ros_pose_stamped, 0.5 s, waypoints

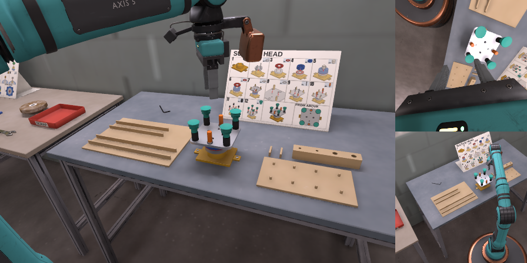R 531 -137 1102, 0 0 -100, 73 69 0, 60. Camera 60 -453 1315, 68 53 -51, 58 -81 -8
pose: {position: {x: 0.5313, y: -0.1366, z: 1.1022}, orientation: {x: 0.395, y: 0.919, z: -0.001, w: 0.001}}
gripper: {position: 0.0599}

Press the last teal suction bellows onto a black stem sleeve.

finished: true
